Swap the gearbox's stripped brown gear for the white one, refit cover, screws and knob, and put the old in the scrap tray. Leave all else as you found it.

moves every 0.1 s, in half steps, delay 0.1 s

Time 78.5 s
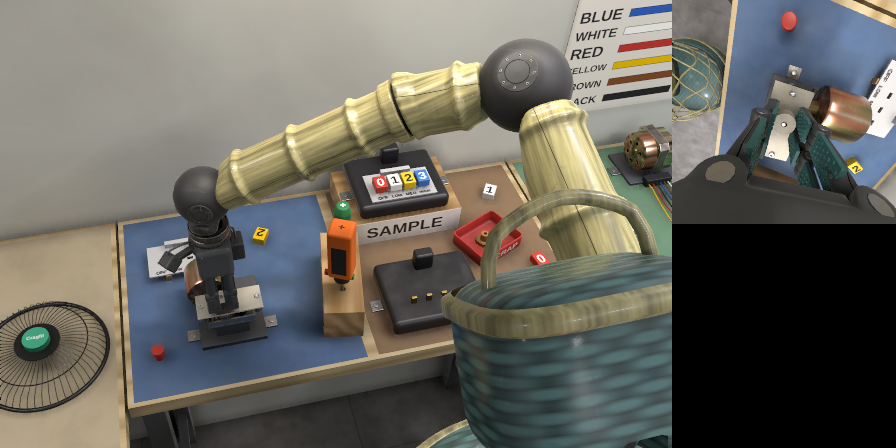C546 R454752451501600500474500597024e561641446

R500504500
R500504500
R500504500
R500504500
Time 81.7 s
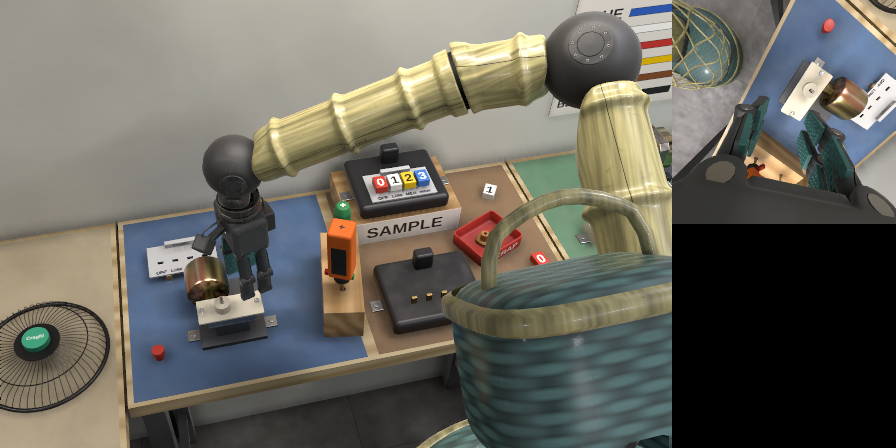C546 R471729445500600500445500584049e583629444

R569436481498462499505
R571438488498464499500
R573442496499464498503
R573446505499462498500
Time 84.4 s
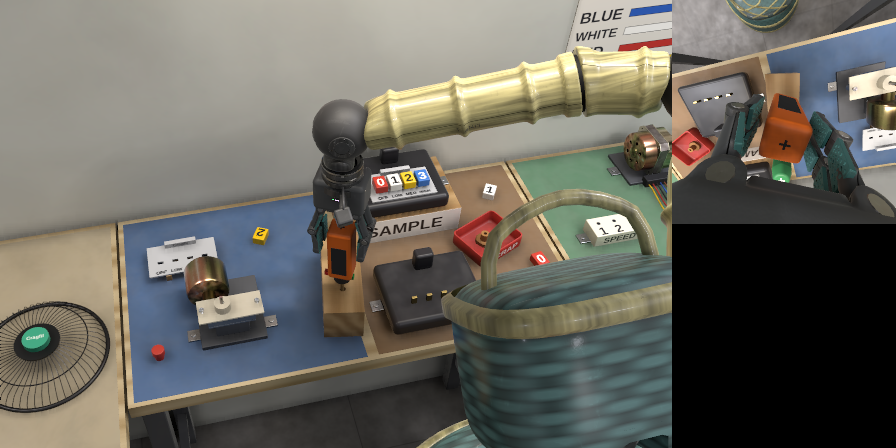C546 R505729461500600500403500526061e621643451

R498498499500502500460
R498500499500502500460
R500500500500500500460
R500500500500500500460
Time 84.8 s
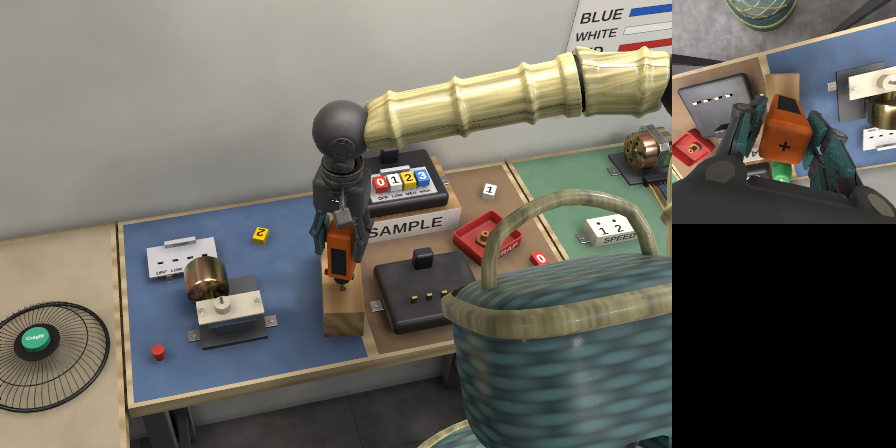C546 R505729461500600500404500527041e621643451

R500500500500500500490
R498500499500500500490
R498500499500500500490
hold
hold
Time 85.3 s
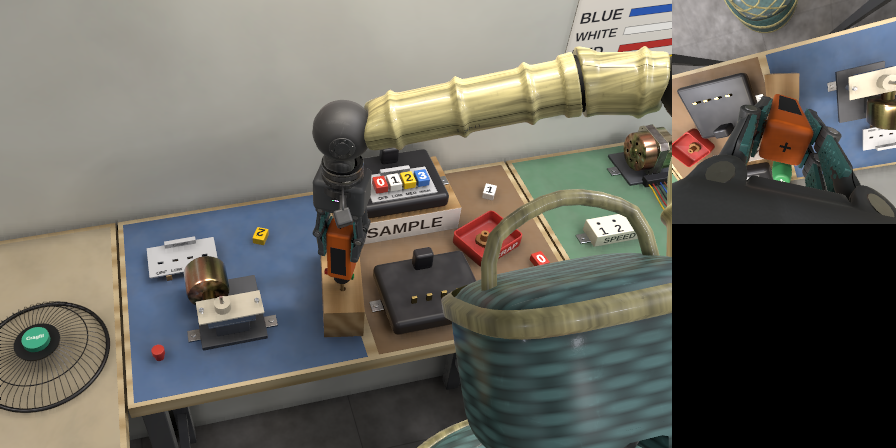C546 R505729461500600499404500527042e621643451

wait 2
R500480500
R500458500
R500428500
R499410498
R488406497500508500500
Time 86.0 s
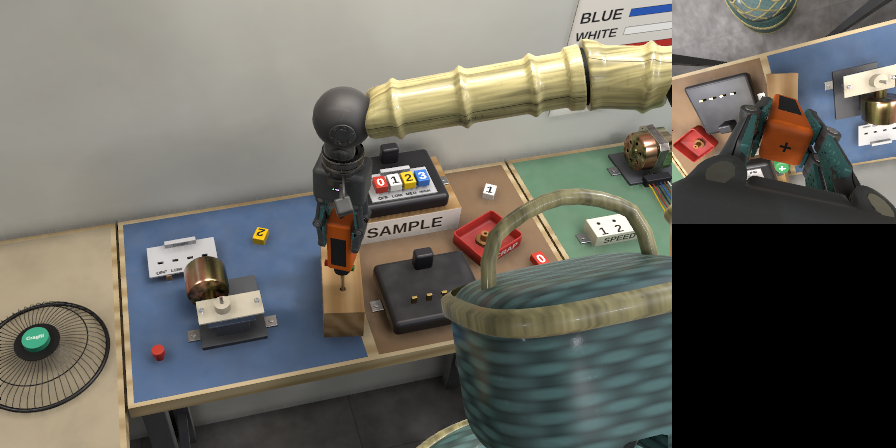C546 R505719461500600499404500527042e623638448

R477420494502520501500
R465452493502528501500
R455478490500534500500
R453492492500538500500
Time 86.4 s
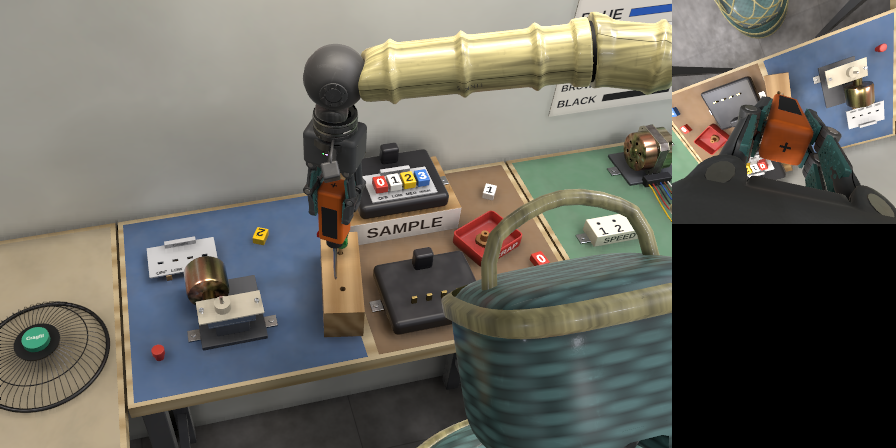C546 R499705460500600500409500542042e616630445

R455496490502538501500
R455496490502536501500
R455494488501536502500
R455494490501538502500
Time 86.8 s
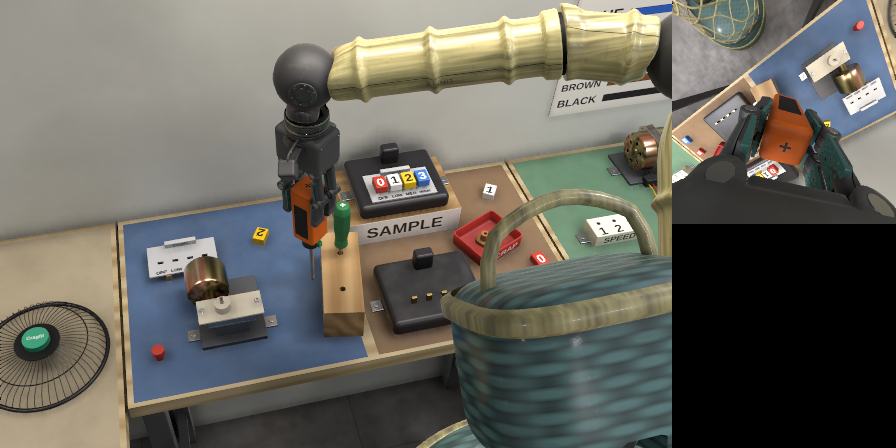C546 R490705458500600500424500565042e606626443

R455494490501538502500
R455494490500538500500e453476484
R455494490500536500500e451476483
R455494490502536501500e453478484
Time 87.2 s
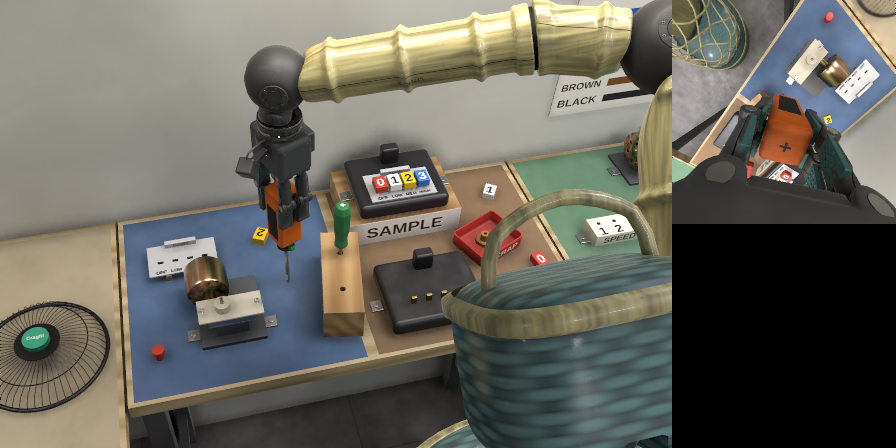C546 R480704456499600501446499584042e596621440

R457496491501536502500e455482484
R459508491501534502500
R465520491500530500500
R479528494500518500500
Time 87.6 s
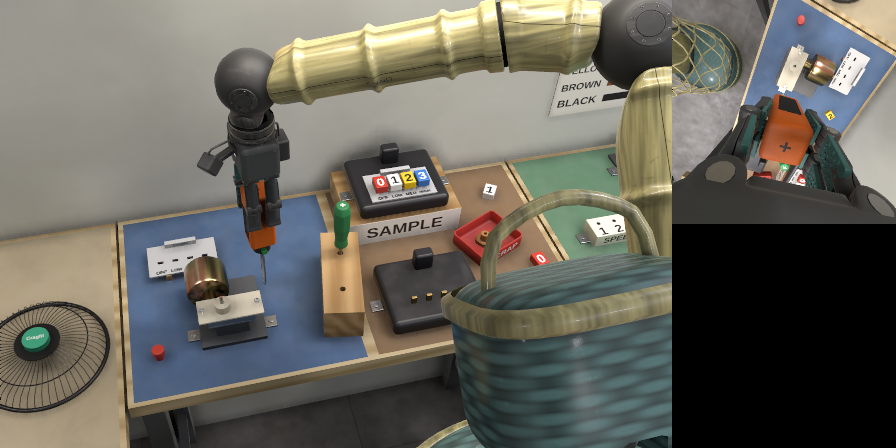C546 R471705454499600502469498595042e586619437

R492532498
R500520500500502500500
R502506499
hold
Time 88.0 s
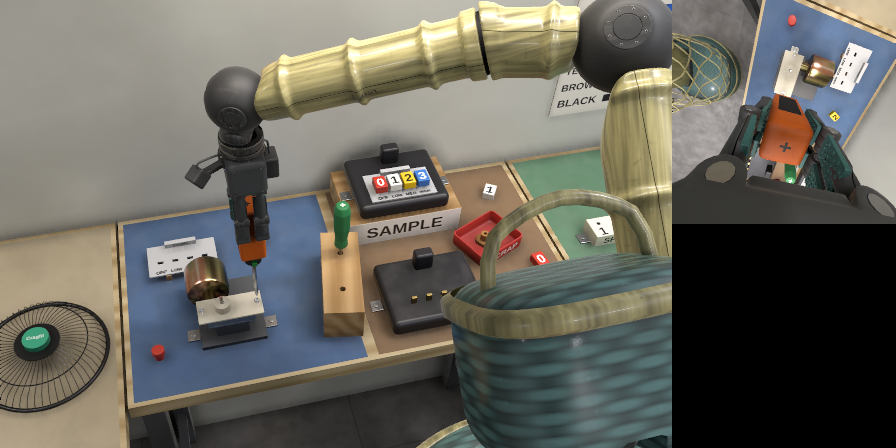C546 R469711454499600501475498597042e584620438

hold
hold
hold
R498506499499498502500
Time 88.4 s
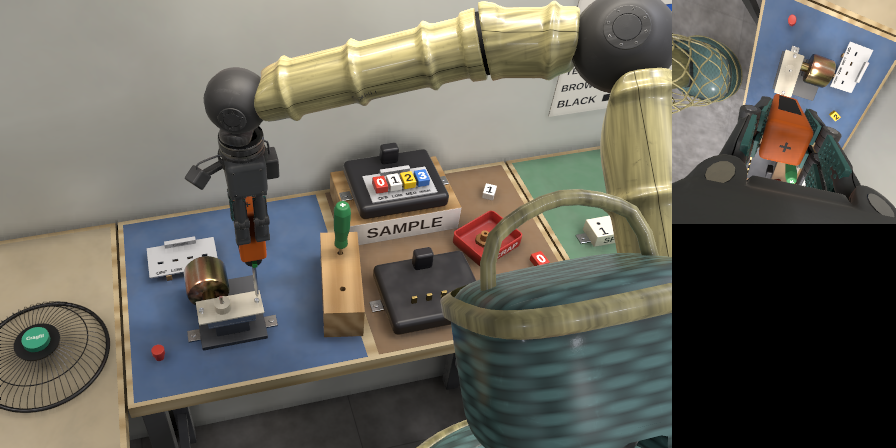C546 R469711454499600501475498597042e584620438

R496514499
R498518501
R499518502
R499518498
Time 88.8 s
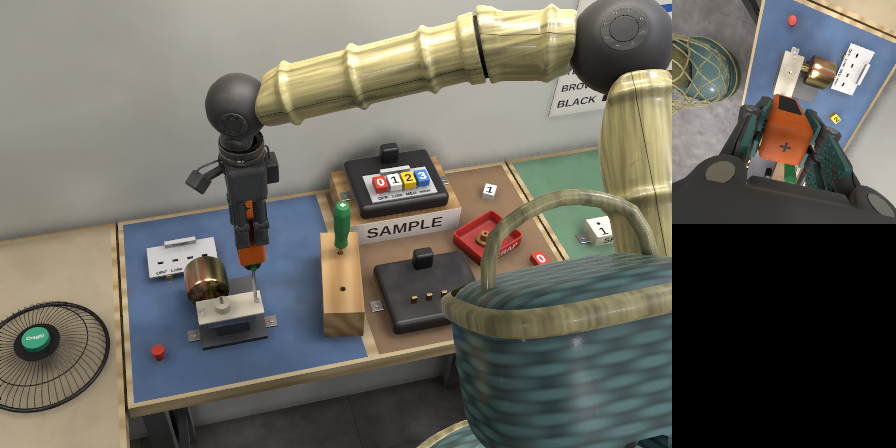C546 R469713454499600501474499597042e584622439

R499524498
R500526500
R499526502
hold
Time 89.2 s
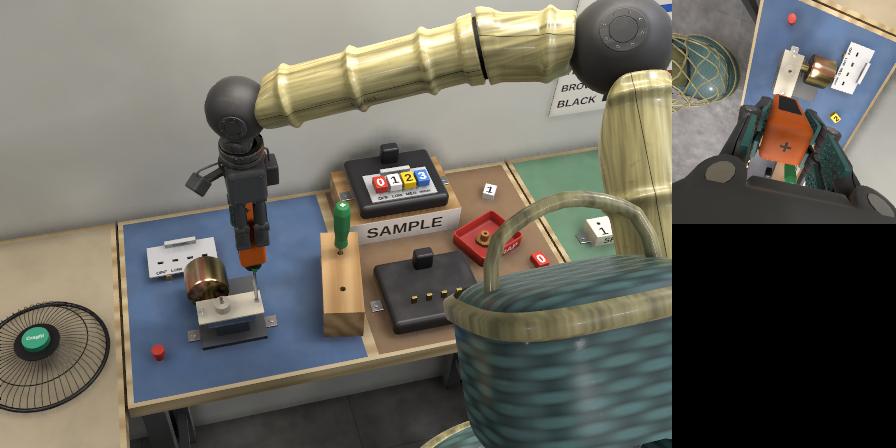C546 R469714454498600502474498597042e584622439

hold
hold
hold
hold
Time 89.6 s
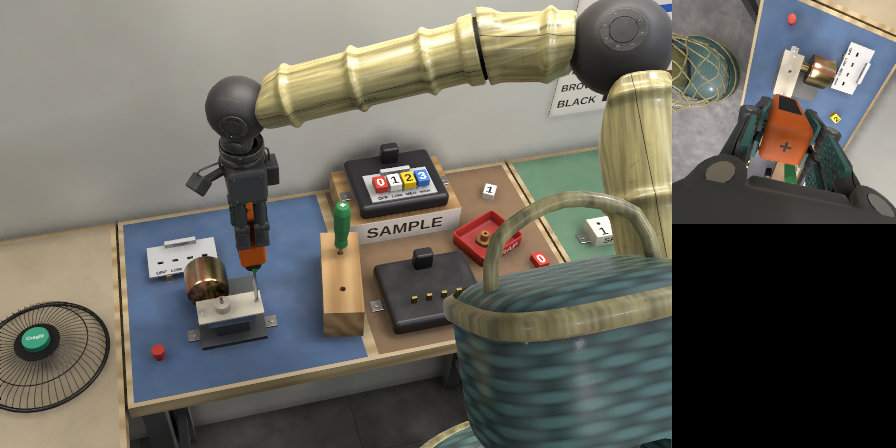C546 R469714454498600502474498597042e584622439

R500526500
hold
hold
R498526501
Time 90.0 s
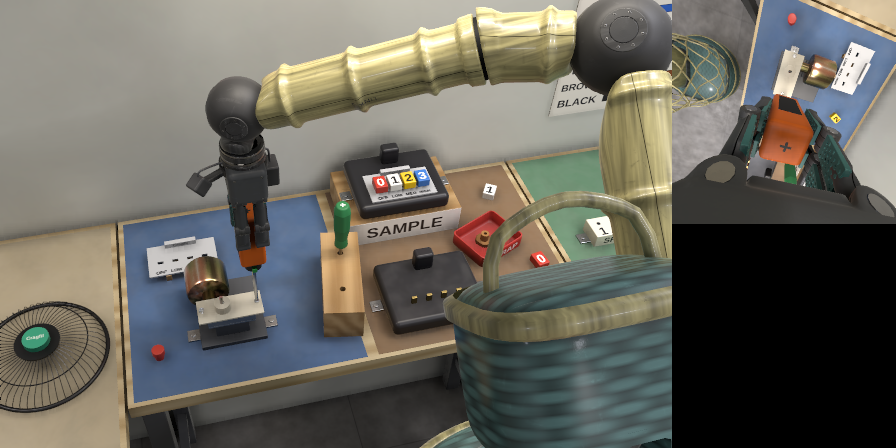C546 R469714454498600502474497597042e584622439

hold
hold
R500526500
hold
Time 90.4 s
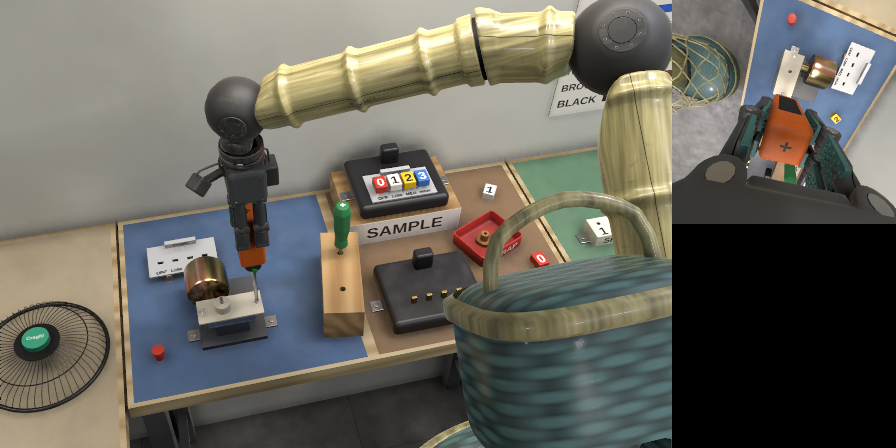C546 R469714454499600502474498597042e583622439

hold
hold
hold
hold
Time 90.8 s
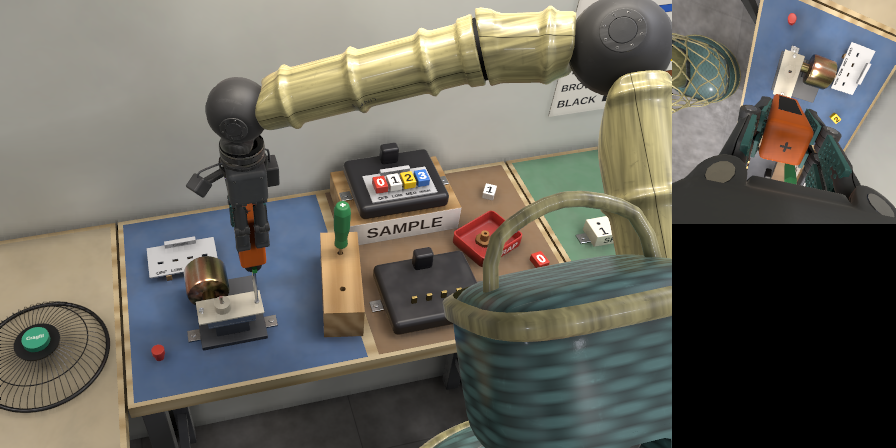C546 R469714454498600502474498597042e584622439

R500526500500500500500
hold
hold
hold
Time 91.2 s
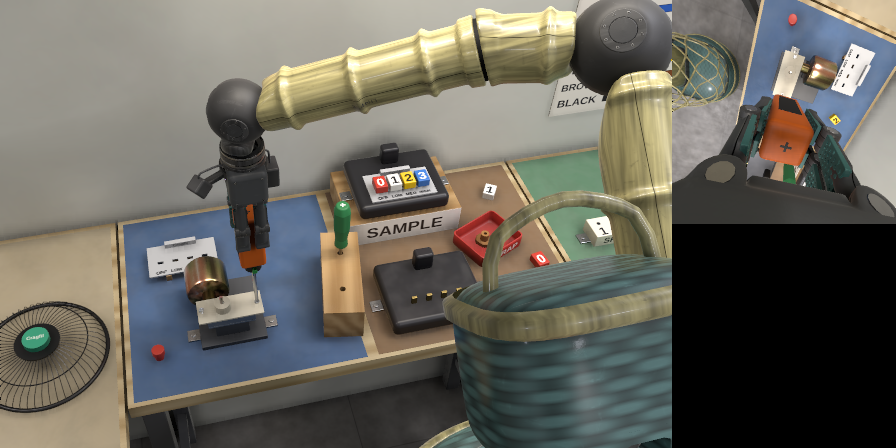C546 R469715454498600502473497596042e584622440

R499524502
hold
hold
hold
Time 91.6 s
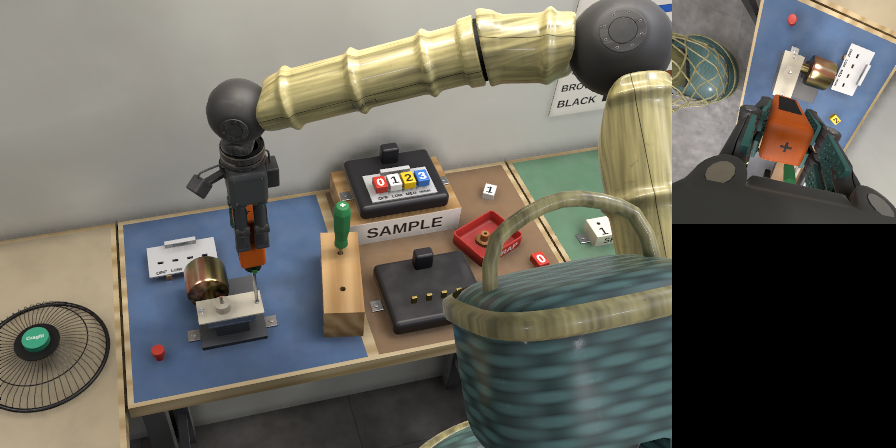C546 R469715454498600502474497596042e584622439

hold
hold
hold
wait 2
R499516502499494498500
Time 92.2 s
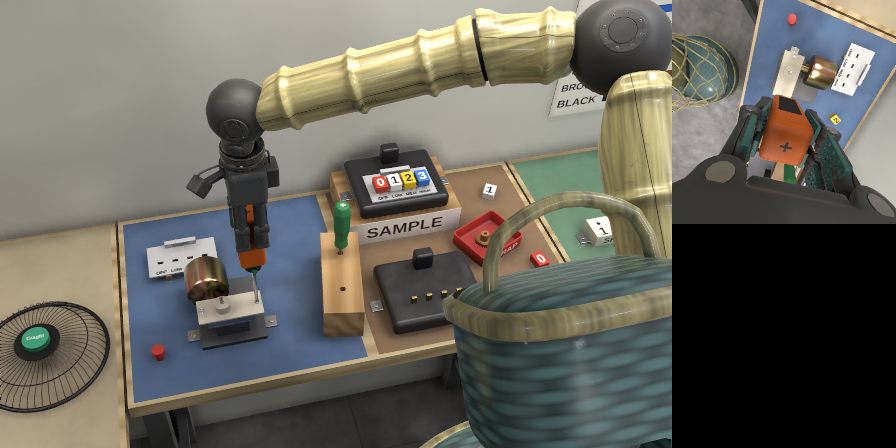C546 R469715454498600502474497596042e584622439

R499506502499490498500
R502486501500490500500
R499466498500494500500
R479446493
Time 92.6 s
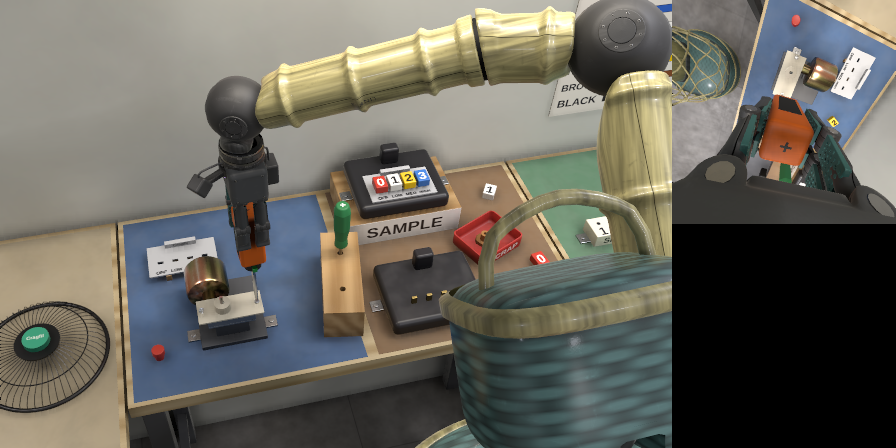C546 R468712454498600501468498595042e585622439

R454444488500502500500
R426462481500506500500e434486477
R411484477500508500500
R415506476502508501500
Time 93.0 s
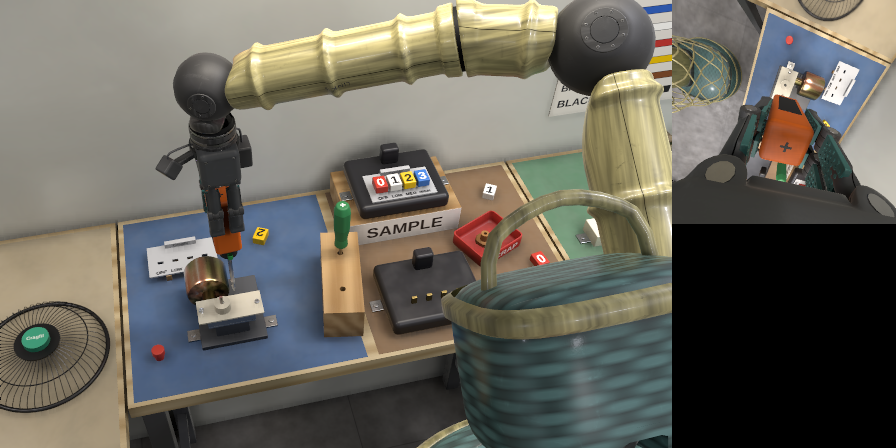C546 R455704450499600501471499596042e572620435

R434522483502506501500
R465532491
R488532497
R500520500
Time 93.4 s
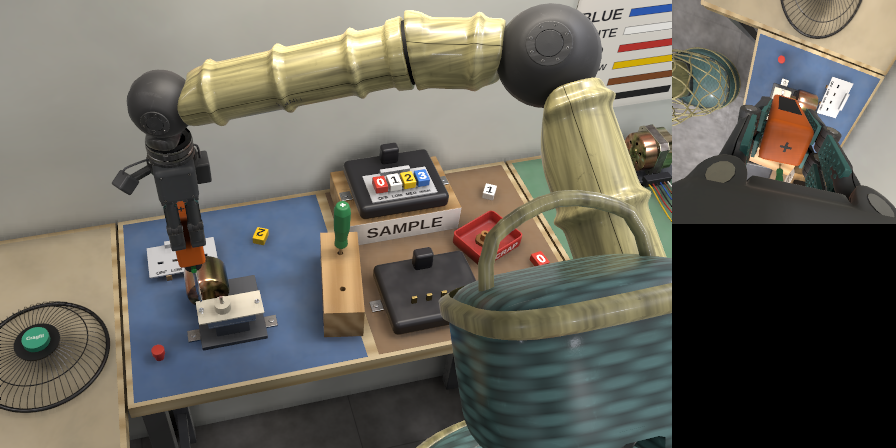C546 R445710448499600502474498596042e562623435

hold
hold
hold
hold
hold
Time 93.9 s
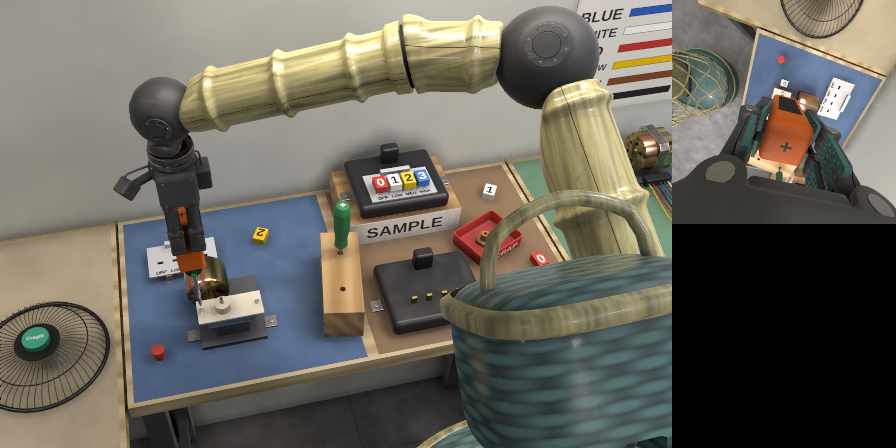C546 R445711448498600502474498596042e562624435

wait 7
R500508500500502500500
R500516500
R500520500
R500516500
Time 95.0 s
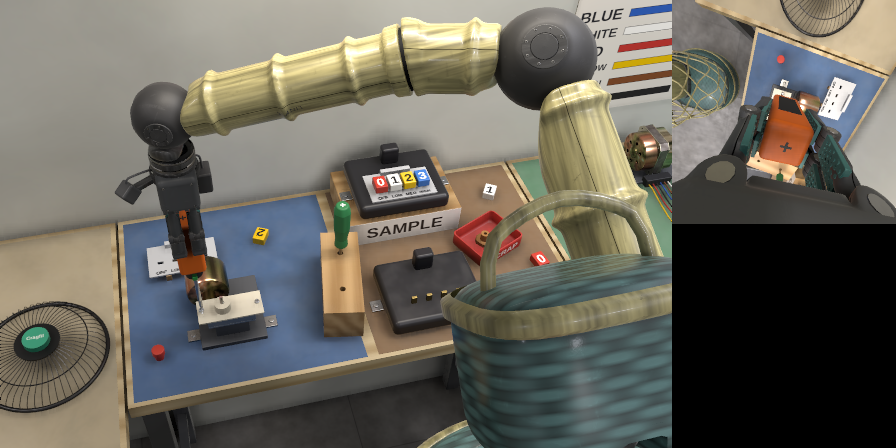C546 R445714448498600502475498597042e562625436

R502516499
R501522498
R500524500500500500500
hold
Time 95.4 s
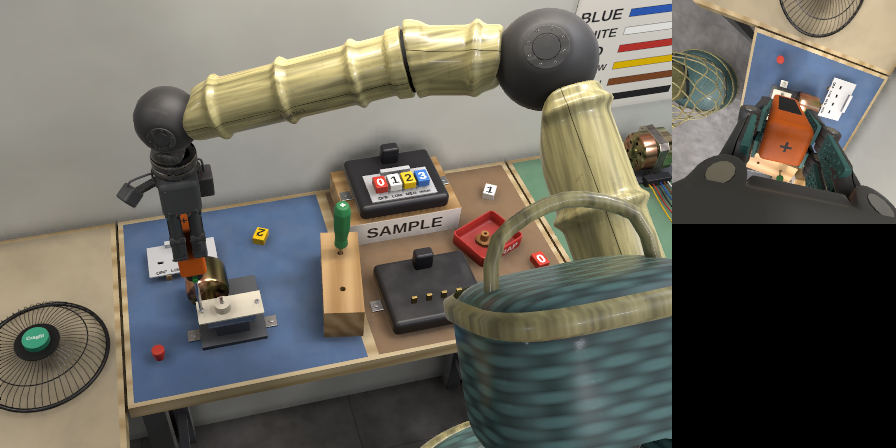C546 R446714448497600502475497597042e562625436

R499526502
hold
hold
hold
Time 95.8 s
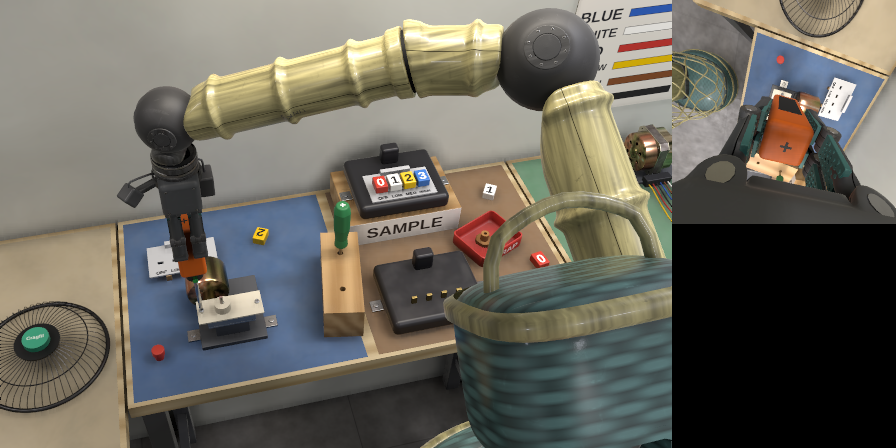C546 R446714448497600502475497597042e562625436

hold
hold
hold
hold
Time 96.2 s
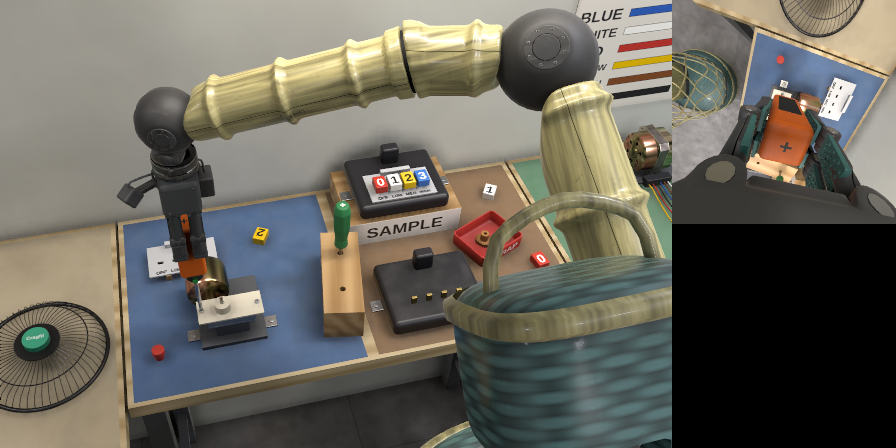C546 R446714448497600502475497597042e562625436

hold
R498524501
hold
R499524502
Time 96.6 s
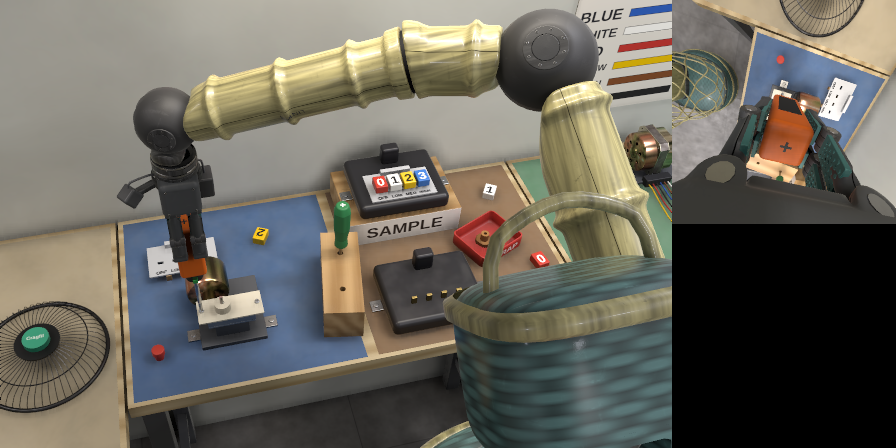C546 R445714448498600502475497597042e562625436

hold
R499524502
hold
hold
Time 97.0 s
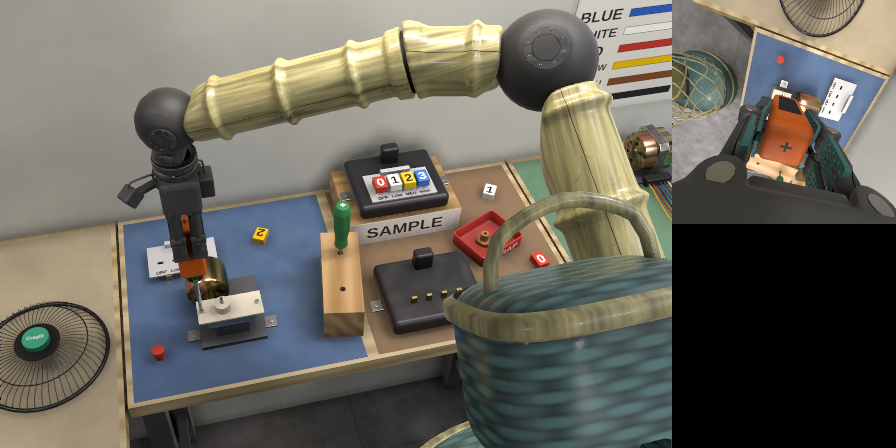C546 R446714448497600502475497597042e562625436

hold
R500524500
hold
hold
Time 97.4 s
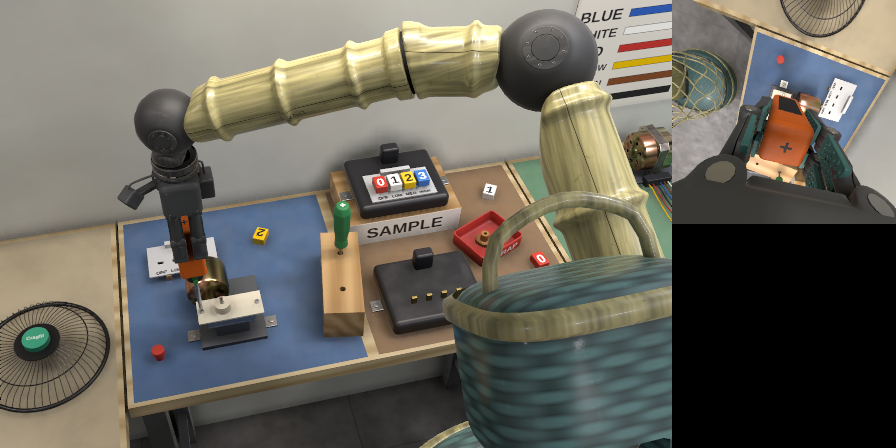C546 R446715448497600502474497596042e562625436

R498522501
hold
hold
hold
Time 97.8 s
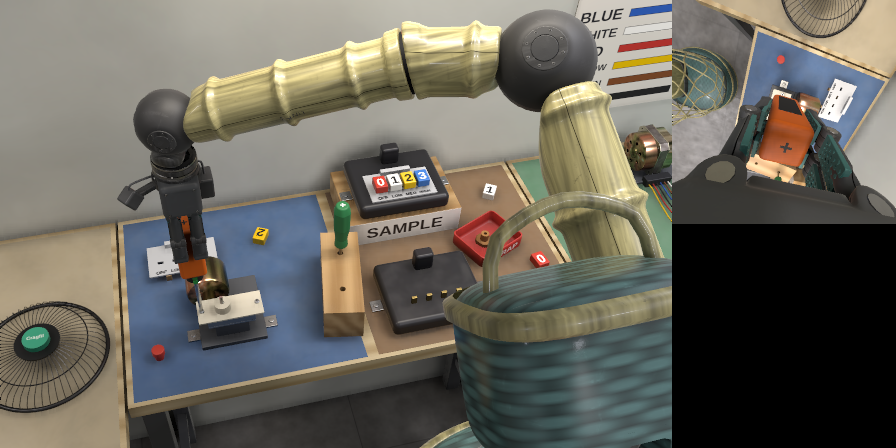C546 R445715448497600502473497596042e562626436

hold
R499526502
hold
R499528502
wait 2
R499518502501498498500
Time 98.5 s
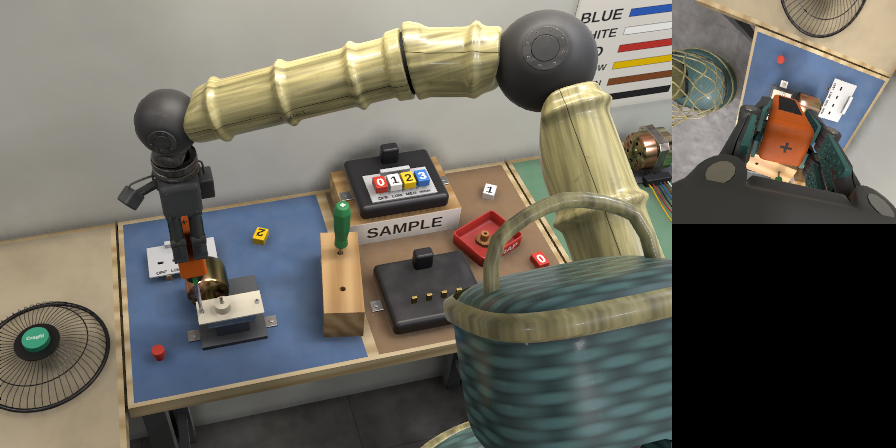C546 R445715448497600502473497596042e562626436

R499508502501492498500
R499488502501492498500e501494498
R502464501500492500500e506486493
R514438502500488500500e521478491
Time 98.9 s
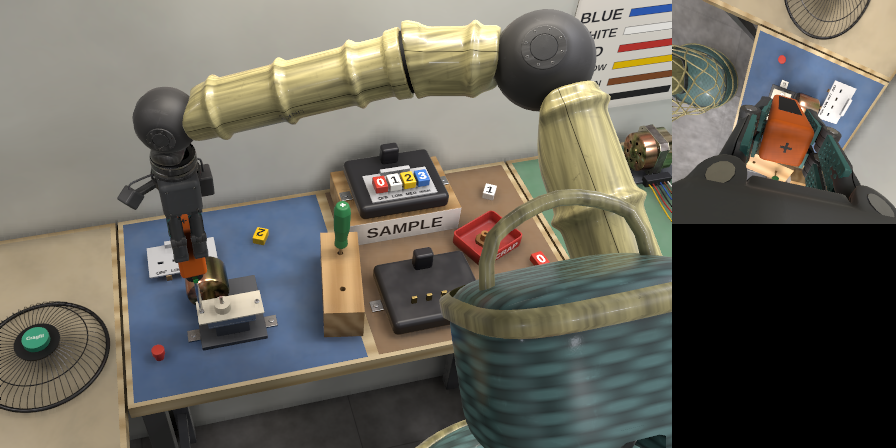C546 R445712449498600502468498595042e563625436

R528430503500480500500
R543440509500472500500
R552460514500466500500
R554470514500464500500
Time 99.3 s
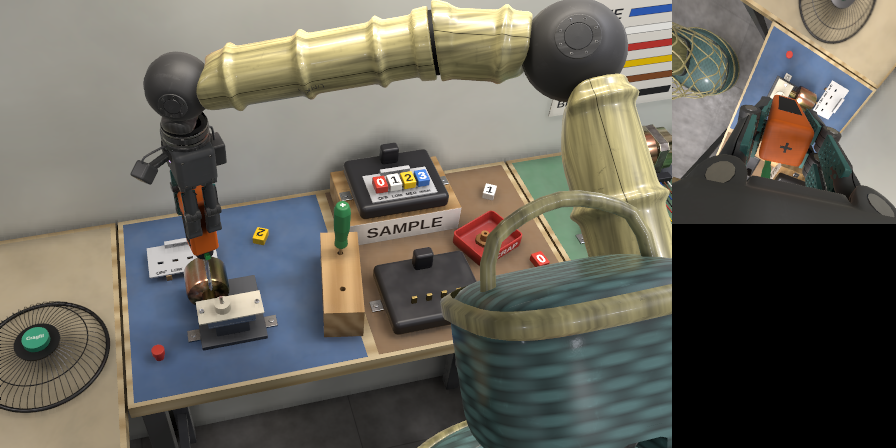C546 R454700450497600502450497587042e573622437

R555472510498464499500
R555476510498464499500
R557484511501464498500
R559492513501464498500
